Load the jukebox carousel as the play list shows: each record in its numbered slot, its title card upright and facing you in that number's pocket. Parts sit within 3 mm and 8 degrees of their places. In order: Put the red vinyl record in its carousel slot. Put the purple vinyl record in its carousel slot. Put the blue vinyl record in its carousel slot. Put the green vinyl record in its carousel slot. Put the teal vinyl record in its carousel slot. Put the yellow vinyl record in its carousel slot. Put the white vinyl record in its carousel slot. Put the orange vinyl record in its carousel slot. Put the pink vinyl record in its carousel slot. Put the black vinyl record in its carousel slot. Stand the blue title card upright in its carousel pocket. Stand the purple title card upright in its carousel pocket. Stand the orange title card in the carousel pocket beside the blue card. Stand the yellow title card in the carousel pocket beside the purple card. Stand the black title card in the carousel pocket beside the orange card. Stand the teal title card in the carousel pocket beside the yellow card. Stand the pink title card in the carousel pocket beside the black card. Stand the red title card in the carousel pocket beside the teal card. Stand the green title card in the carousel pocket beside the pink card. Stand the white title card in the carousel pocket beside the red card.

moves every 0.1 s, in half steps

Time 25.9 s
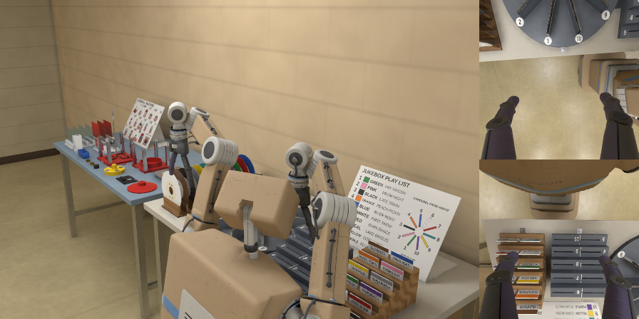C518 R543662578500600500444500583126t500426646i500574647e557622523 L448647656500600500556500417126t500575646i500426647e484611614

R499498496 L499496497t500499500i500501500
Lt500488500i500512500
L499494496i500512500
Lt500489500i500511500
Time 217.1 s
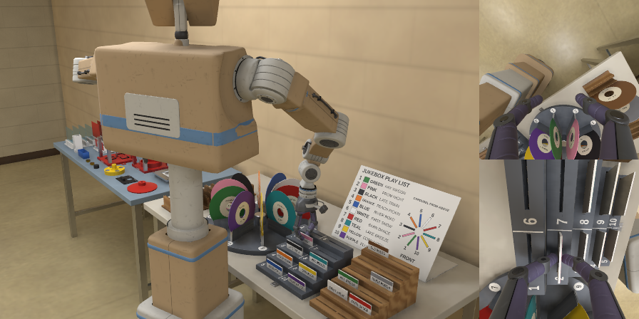C518 R556692629496600497419495442005t500489645i500511646e567587589 L411641698500600494498506600052t500534646i500466646e363556687

Rt500498500
R501496496
R501494496t500498501
R501492498t500498501
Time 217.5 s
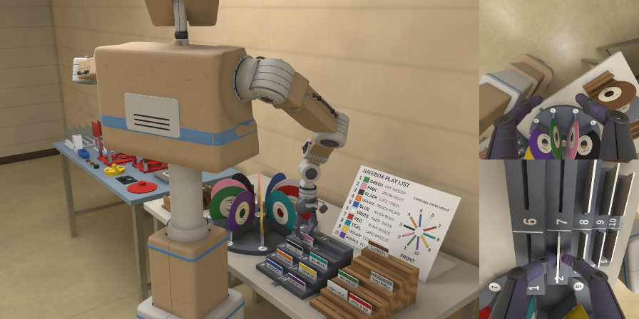C518 R556691629496600497419496442007t500488645i500511646e567587589 L411641698500600494498506600052t500534646i500466646e363556687

Rt500498501
hold
R499496496
hold
R501494496
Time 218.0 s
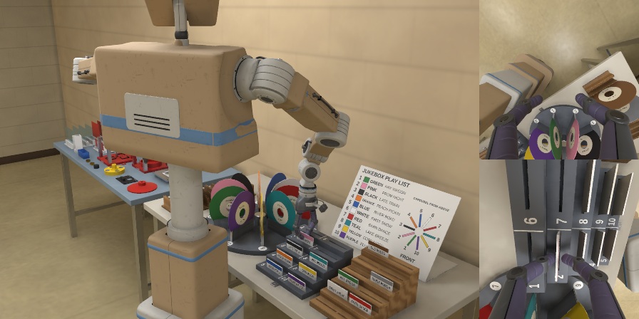C518 R556691629496600497419496442008t500487646i500511646e567587589 L411641698500600494498506600052t500534646i500466646e363556687

R501490496t500501500
R501482496i500501500
R499474496
R499470497
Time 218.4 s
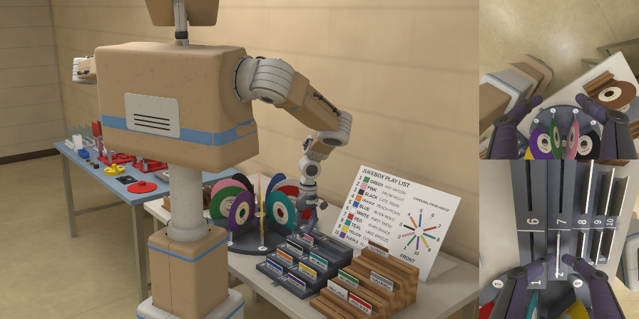C518 R556688629497600497419496442008t500488646i500512646e569585588 L411641698500600494498506600052t500534646i500466646e363556687

R501476498t500499500
hold
R499496496499498502500
hold
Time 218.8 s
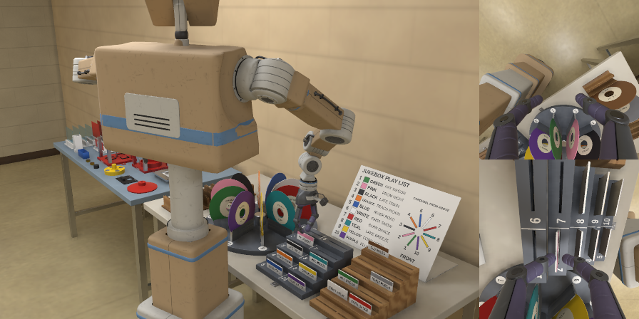C518 R556685629496600497419495441009t500487646i500512646e571584588 L411641698500600494498506600052t500534646i500466646e363556687

hold
hold
R501498498
Rt500496500i500505500
hold
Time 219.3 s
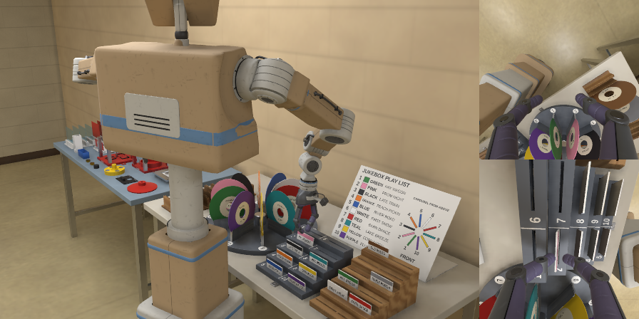C518 R556685629496600497419495441013t500485646i500514646e570584588 L411641698500600494498506600052t500534646i500466646e363556687

hold
hold
Rt500499500
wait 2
R501514496507502492500t500505500i500495500
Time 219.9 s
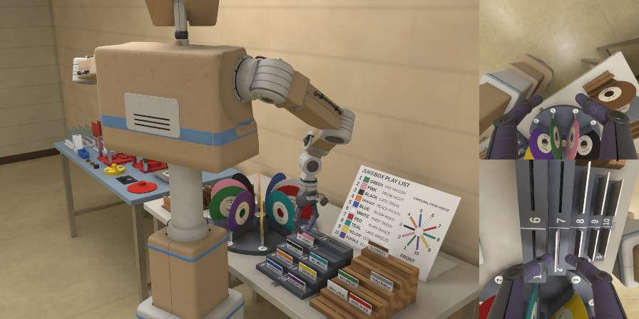C518 R556685629496600497419495441018t500482646i500517646e570584588 L411641698500600494498506600052t500534646i500466646e363556687

R502528494511502485500
R498530493t500506500
R496520492504500495500t500505500i500495500
R496510494t500505500i500495500
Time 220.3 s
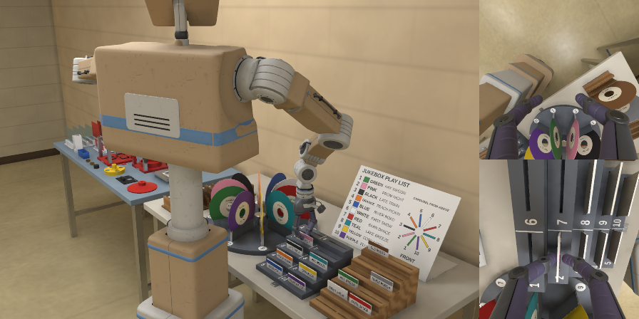C518 R556691628503600502419504442005t500490646i500511647e569587586 L411641698500600494498506600052t500534646i500466646e363556687

Rt500505500i500495500
Rt500505500i500495500
Rt500502499i500498499
Rt500504497i500493496
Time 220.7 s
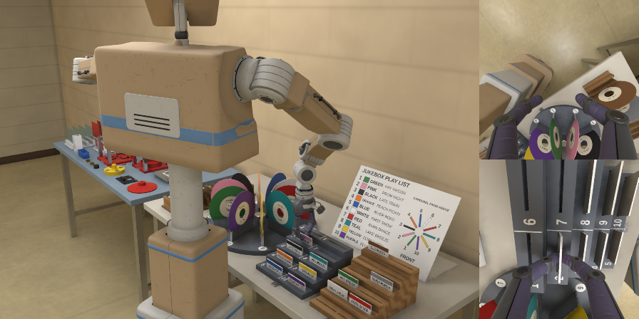C518 R556691628503600502419504442000t500492647i500509647e569588586 L411641698500600494498506600052t500534646i500466646e363556687

Rt500507496i500488494
Rt500508496i500487494
R501498498
hold
hold
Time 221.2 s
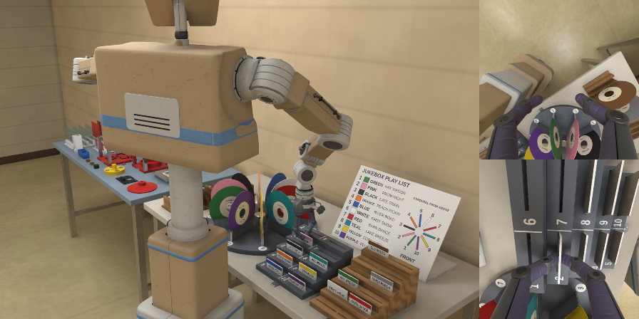C518 R556691628503600502419504442000t500493646i500508646e569588586 L411641698500600494498506600052t500534646i500466646e363556687

R501492496
R501486496499500502500
R501484498496500505500
R501484498495500509500
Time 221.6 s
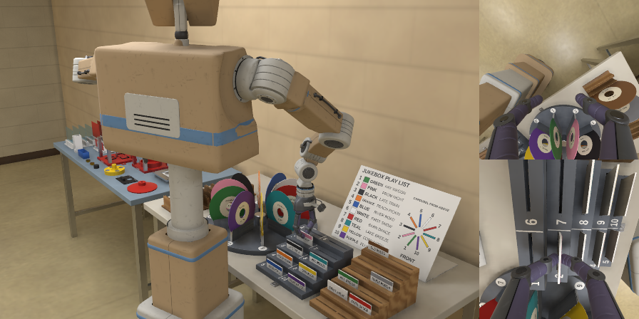C518 R556689628501600500419501442000t500493646i500508646e570587586 L411641698500600494498506600052t500534646i500466646e363556687

R501484498495500509500
R501486496496500507500
R499490497496498505500
hold
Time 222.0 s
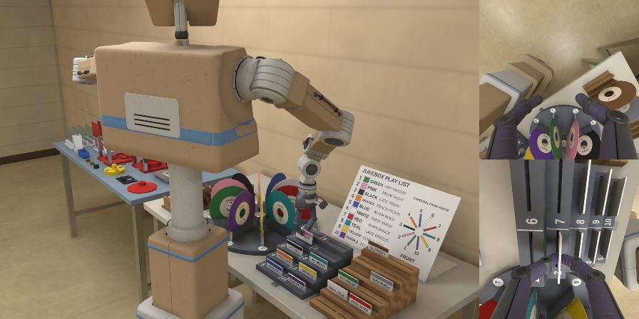C518 R556687628496600498419496441000t500493646i500508646e570585587 L411641698500600494498506600052t500534646i500466646e363556687

hold
R501498496
hold
R503502497500502500500
R505506497499502497500
R504510499
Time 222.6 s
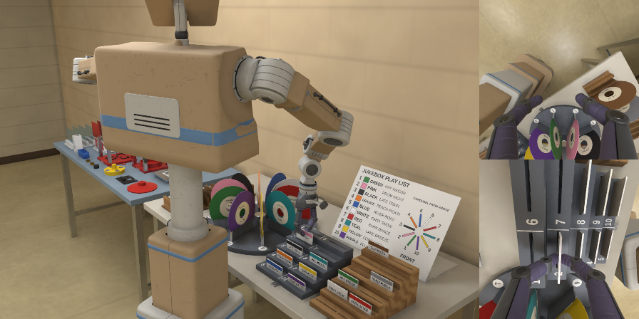C518 R556688628497600497419496442000t500493646i500508646e569586588 L411641698500600494498506600052t500534646i500466646e363556687

R503512499
R499514497
R499512496
R502508494
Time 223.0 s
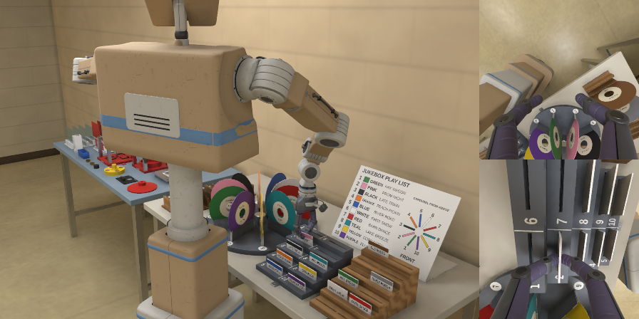C518 R556691629497600497419496442000t500493646i500508646e567587589 L411641698500600494498506600052t500534646i500466646e363556687

hold
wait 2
Rt500504499i500494498
Rt500501500i500499500
Rt500498500i500502500
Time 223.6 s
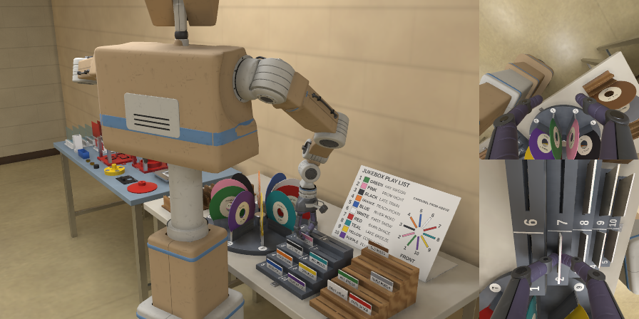C518 R556691629497600497419496442000t500492646i500509646e567587589 L411641698500600494498506600052t500534646i500466646e363556687

Rt500497500i500503500
hold
hold
Rt500498500
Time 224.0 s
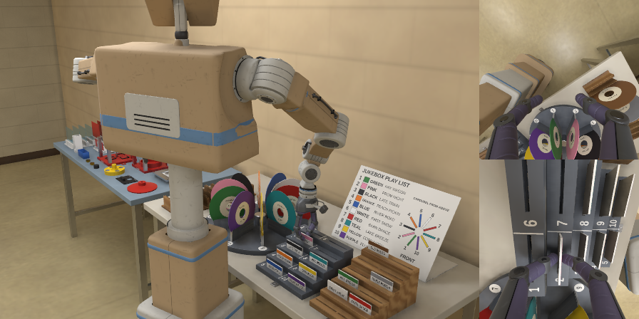C518 R557692629497600497419496442004t500490646i500511646e567587589 L411641698500600494498506600052t500534646i500466646e363556687

Rt500497500
R499496497
R501494498
R501494498t500498500
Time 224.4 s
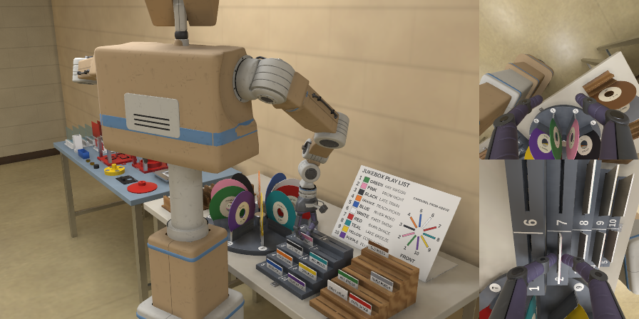C518 R556691629497600497419496442006t500488645i500511646e567587589 L411641698500600494498506600052t500534646i500466646e363556687

R501494498
R501494496
hold
hold
hold
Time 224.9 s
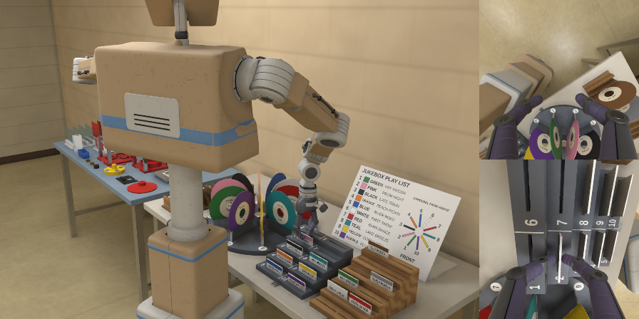C518 R556691629497600497419496442007t500487645i500511646e567587589 L411641698500600494498506600052t500534646i500466646e363556687

R499492496t500500501
R499486497
R501478498
R501470498i500501500
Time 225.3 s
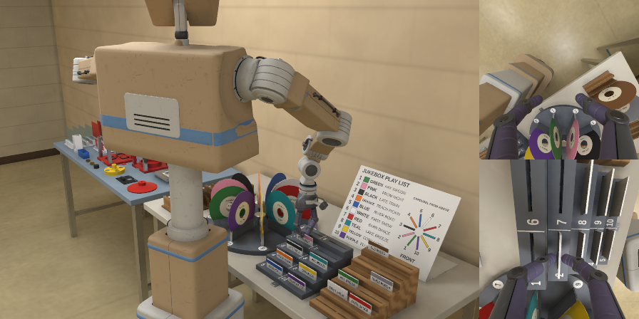C518 R557688629497600497419496442007t500487646i500511646e569586588 L411641698500600494498506600052t500534646i500466646e363556687

R501472496
R501484496
hold
hold
hold
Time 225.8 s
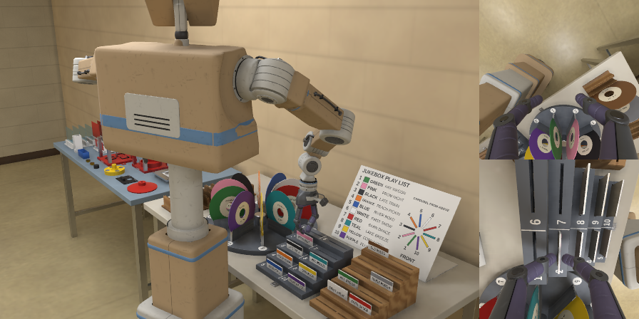C518 R557685629497600497419496442008t500487646i500512646e570584588 L411641698500600494498506600052t500534646i500466646e363556687

hold
R506488475t500495500i500505500
R516480451503500499500
R527476423e555480436
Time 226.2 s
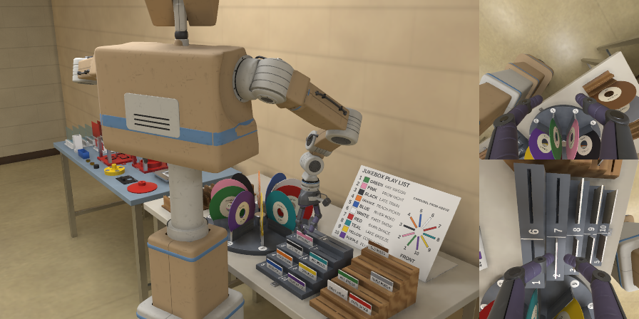C518 R558683623498600498419497442016t500483646i500516646e574583583 L411641698500600494498506600052t500534646i500466646e363556687

R532480409503500499500
R535486398
R535496400501500498500
R537506399501500498500
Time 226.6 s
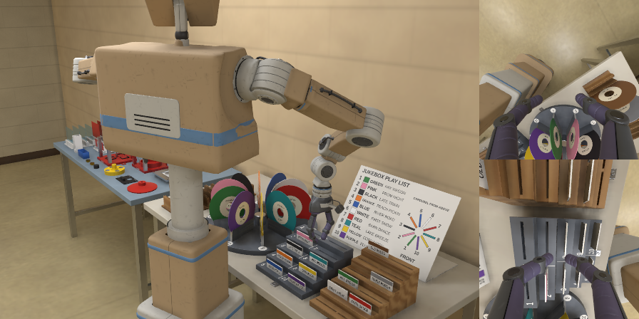C518 R566681602500600499419499442018t500482646i500517646e584579565 L411641698500600494498506600052t500534646i500466646e363556687

R537512399503500499500
R536514402503498499500
R534516402503498499500
R535520400503500499500
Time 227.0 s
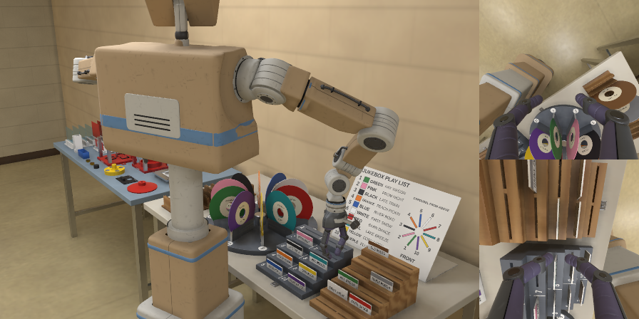C518 R573685582501600500419501441018t500482646i500517646e588576547 L411641698500600494498506600052t500534646i500466646e363556687

R535524400503500497500
R536528402503500497500
R535528406
R535530406503500497500
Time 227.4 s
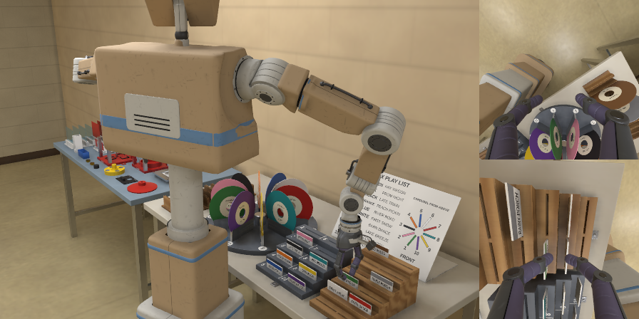C518 R581691562502600501419503441018t500482646i500517646e587573533 L411641698500600494498506600052t500534646i500466646e364556687

R532532409
R526526426
R517518449503500499500
R509508471
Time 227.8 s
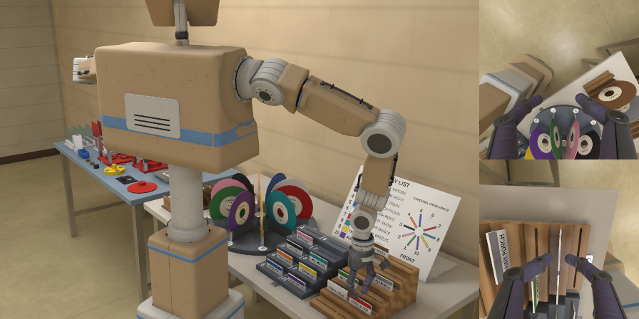C518 R586696549504600503419505441018t500482646i500517646e585573527 L411641698500600494498506600052t500534646i500466646e364556687

R501502490
hold
hold
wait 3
R497498501
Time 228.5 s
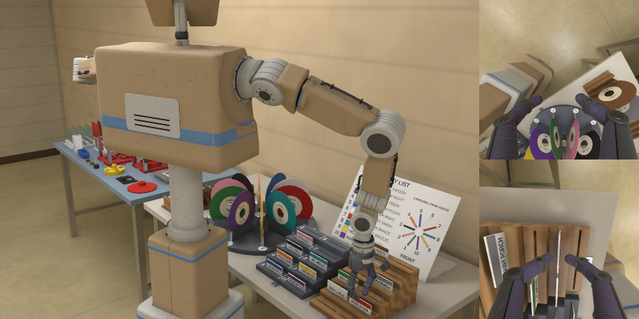C518 R586697548504600503419505441018t500482646i500517646e585573527 L411641698500600494498506600052t500534646i500466646e364556687

hold
hold
hold
R498512499t500506500i500495500
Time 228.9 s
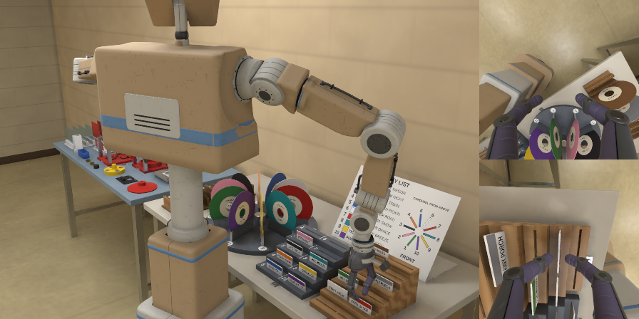C518 R586697549504600503419505441018t500483646i500517646e585574527 L411641698500600494498506600052t500534646i500466646e364556687

R498526499501502498500
R498530499t500506500
R496522499t500506500i500495500
R496512499t500506500i500495500
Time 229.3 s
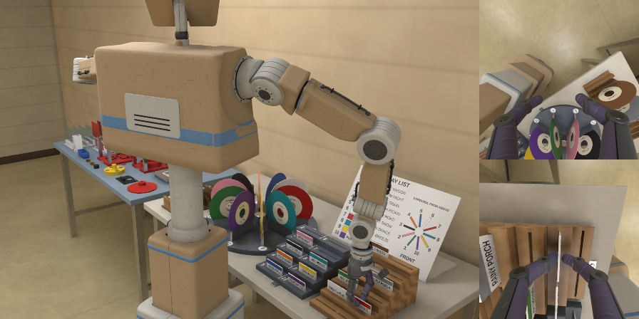C518 R586703549505600503419506442004t500491646i500511647e583578529 L411641698500600494498506600052t500534646i500466646e364556687

Rt500506500i500495500
Rt500501500i500495500
Rt500503498i500496498
Rt500507496i500491495
Rt500510495i500488494
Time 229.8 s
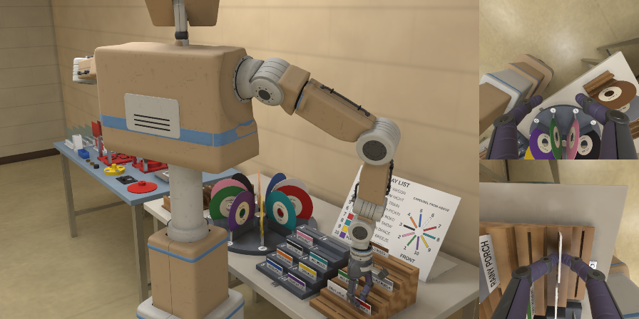C518 R586703549505600503419506442000t500493646i500508646e583579529 L411641698500600494498506600052t500534646i500466646e364556687

hold
hold
R498484499
R498470499
R501448504499500502500
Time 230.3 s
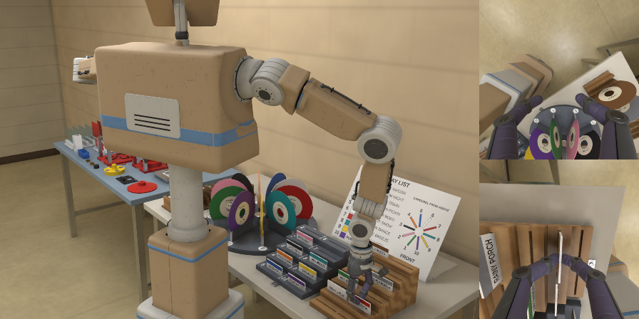C518 R585700549505600503419506442000t500494646i500508646e584577528 L411641698500600494498506600052t500534646i500466646e364556687

R502434513
R499432529497500501500
R496440543497500503500
R494450557e514482521
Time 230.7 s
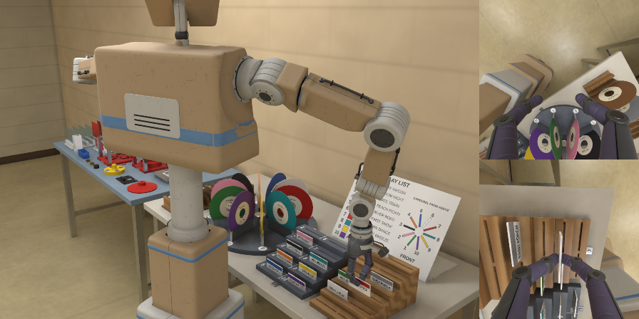C518 R585688554504600502419504442000t500494646i500508646e587568526 L411641698500600494498506600052t500534646i500466646e364557687

R490460564499500504500
R486472567497498503500
R481482570
R478490573497500503500
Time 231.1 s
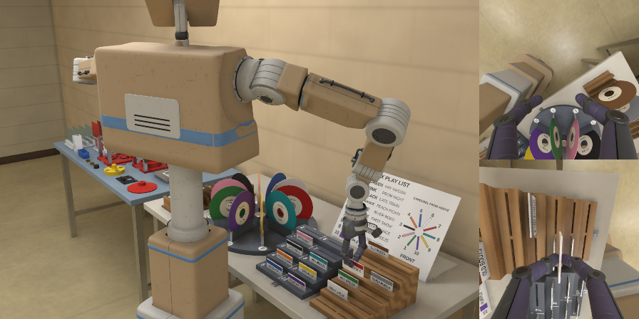C518 R583682569502600501419502441000t500494646i500508646e589568533 L411641698500600494498506600052t500534646i500466646e364557687

R476496572
R478498573499500504500
R476502572
R478506573497500501500
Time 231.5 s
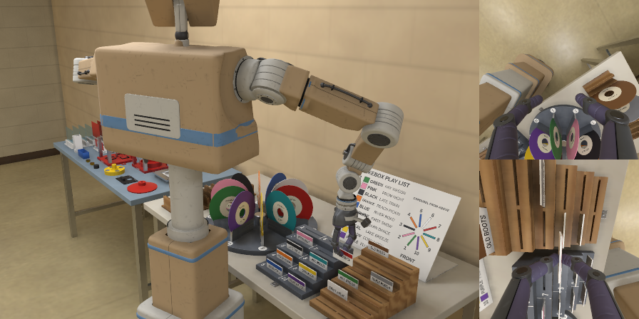C518 R578682584499600500419499441000t500494646i500508646e589573545 L411641698500600494498506600052t500534646i500466646e364557687

R479510571497500503500
R479514571
R480518569499500502500
R480518561497500501500
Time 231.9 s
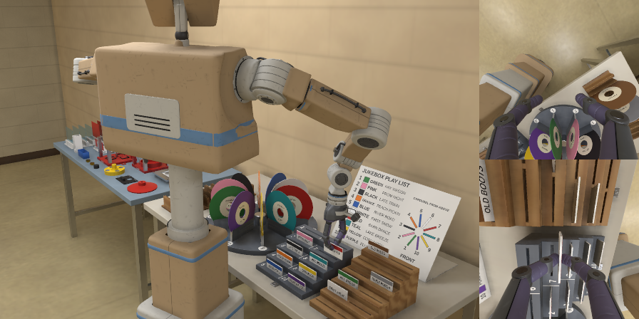C518 R574685599497600498419497441000t500494646i500508646e586579560 L411641698500600494498506600052t500534646i500466646e363557687

R483516547
R489510526
hold
R501498498
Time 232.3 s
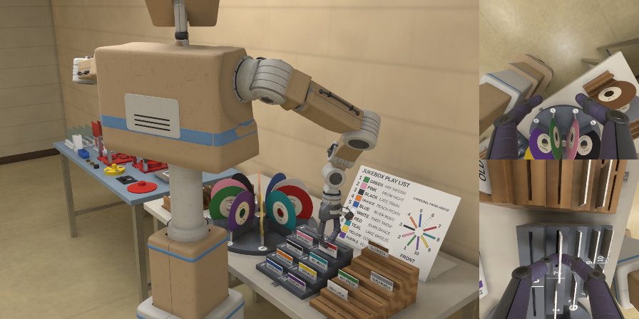C518 R572687606497600497419496441000t500494646i500508646e583582567 L411641698500600494498506600052t500534646i500466646e363557687

hold
hold
hold
hold
R501498496
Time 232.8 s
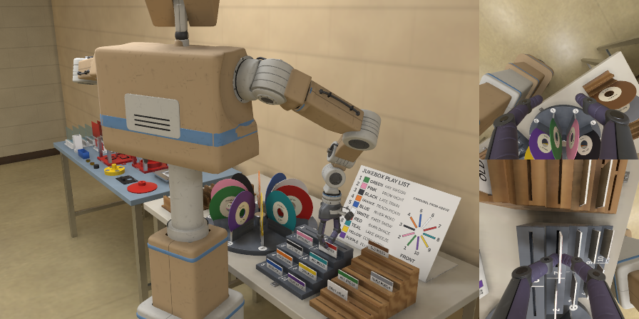C518 R572687606497600497419496441000t500494646i500508646e583582567 L411641698500600494498506600052t500534646i500466646e363557687

hold
hold
hold
R502502501501500503500
R503506503
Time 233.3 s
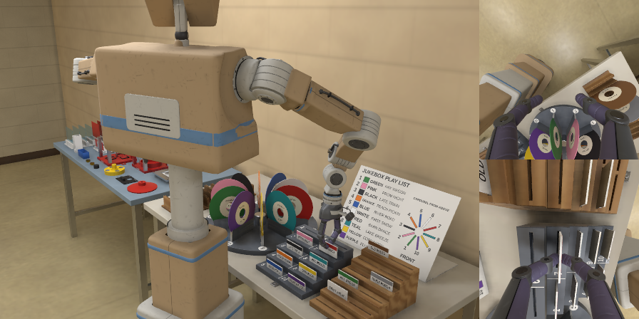C518 R573688606496600498419495441000t500494646i500508646e583582567 L411641698500600494498506600052t500534646i500466646e363557687

R502508501
R499510497
R499512497
R501512498
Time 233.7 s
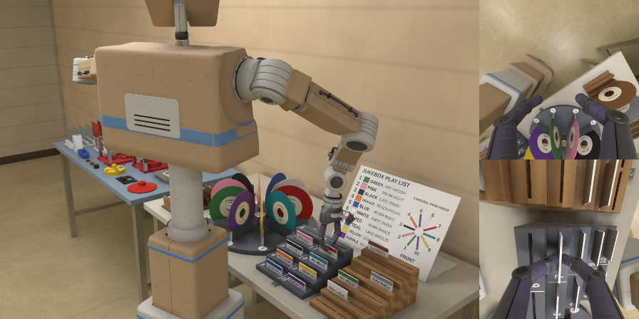C518 R573691606496600497419495441000t500494646i500508646e582583568 L411641698500600494498506600052t500534646i500466646e363557687

R501506498
hold
hold
R499498497t500504498i500494497
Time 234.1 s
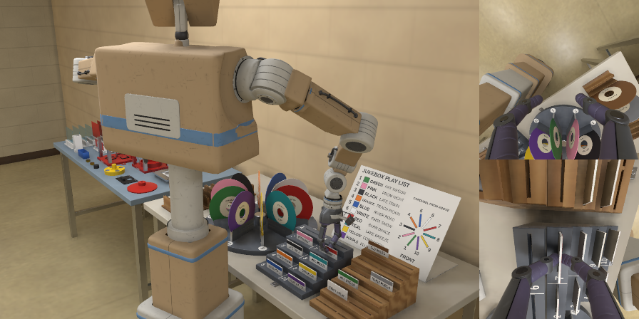C518 R573691606496600498419495441000t500494646i500508646e581584568 L411641698500600494498506600052t500534646i500466646e363557687

Rt500499500i500499500
Rt500498500i500502500
Rt500496500i500504500
hold
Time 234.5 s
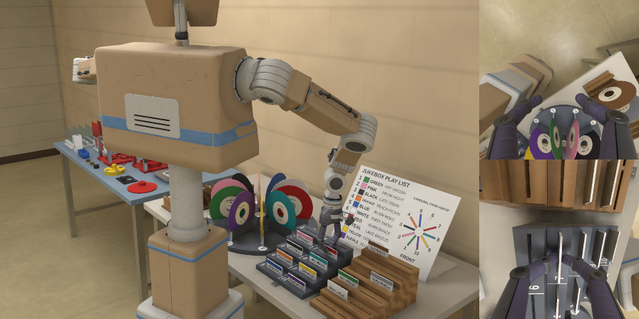C518 R573691606496600498419495441004t500490646i500511646e581584568 L411641698500600494498506600052t500534646i500466646e363557687

Rt500497500
Rt500498500i500501500
Rt500498500
R501496498
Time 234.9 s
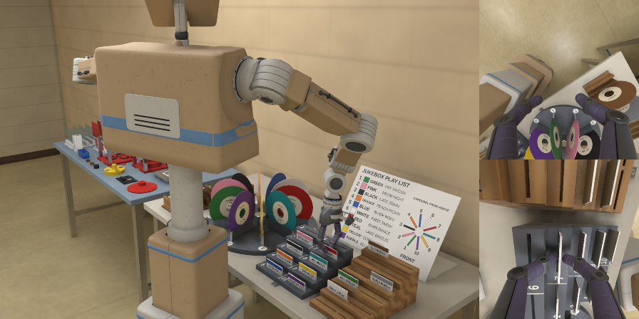C518 R573691606496600498419495441008t500488646i500512646e581584568 L411641698500600494498506600052t500534646i500466646e363557687

hold
R501494498t500498500
R501494498t500498501
hold
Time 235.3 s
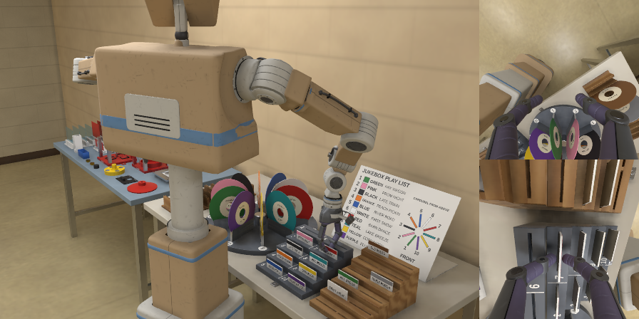C518 R573691606496600498419495441009t500487646i500512646e581583568 L411641698500600494498506600052t500534646i500466646e363557687

R501496498
hold
R501496498
R499492497
R499486497
R499478497
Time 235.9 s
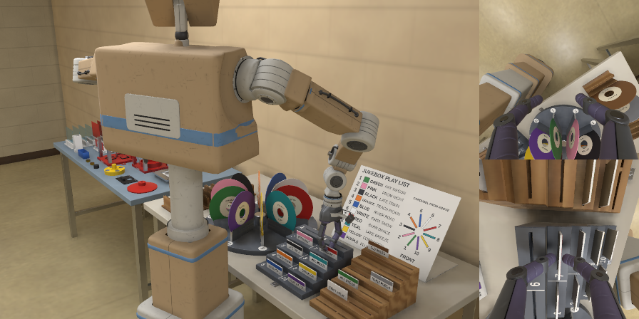C518 R573689606496600498419495441009t500487646i500512646e582583568 L411641698500600494498506600052t500534646i500466646e363557687

R501470498t500500499
R499474497
Rt500501500
R501494498
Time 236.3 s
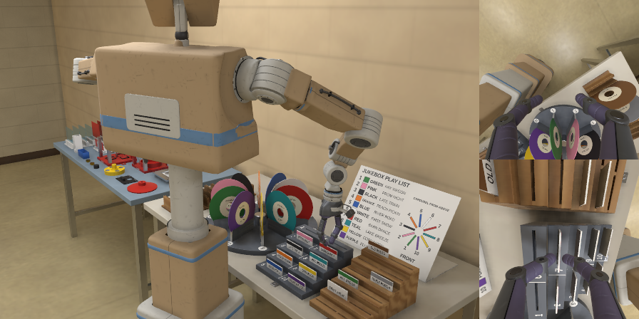C518 R573685606496600498419495441009t500487646i500512646e584580566 L411641698500600494498506600052t500534646i500466646e363557687

hold
hold
R506490470501500498500t500495500i500505500
R513484441503500497500
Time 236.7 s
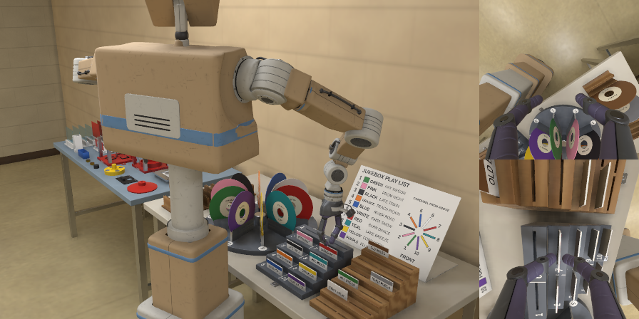C518 R573684605497600498419496441010t500486646i500513646e584580565 L411641698500600494498506600052t500534646i500466646e363557687

R522490414504500495500
R527504397504500493500e517480415
R528524394506500494500e510484419
R527536397506500494500
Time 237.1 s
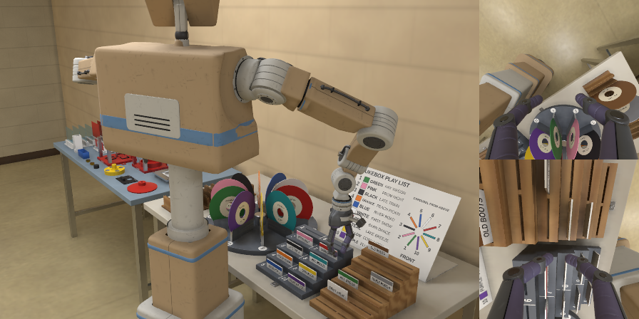C518 R578686585501600501419501441018t500482646i500517646e588576547 L411641698500600494498506600052t500534646i500466646e363556687

R522534421504500495500
R516524444504500495500
R508512469
hold
